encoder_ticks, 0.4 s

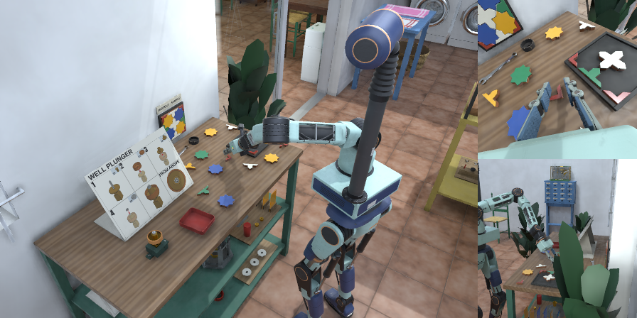R joints -75 72 -55 113 153 19 96, 607 197 52, 73 -7 -68, -11 -99 0, 34. Torso joints 442. Base. Camera -627 1073 1153, 64 -48 -61, -60 -80 0
1195,2870,1420,3333,3785,2269,3144,34,442,0,0,2048

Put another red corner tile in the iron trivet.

1187,2930,1404,3315,3765,2295,3210,22,442,0,0,2048
